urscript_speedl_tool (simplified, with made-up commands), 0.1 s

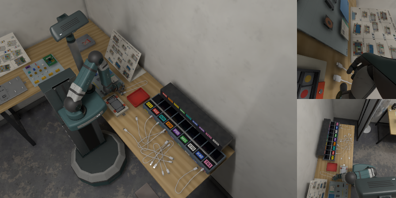R -264 1674 1252, 50 87 -3, 7 0 100, 17, tips 17 24 107, 17 70 108, 7 43 74. Base. Camera 1703, -2 82 57, 100 3 0

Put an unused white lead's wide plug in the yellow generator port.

speedl(in_tool([0.007, 0.007, 0.051, 0.00, 0.00, 0.00]), a=5)
rq_move(219)
set_thumb([0.000, 0.000, 0.000])
set_index([0.000, 0.000, 0.000])
set_middle([0.000, 0.000, 0.000])
set_base([0.000, 0.000, 0.00])
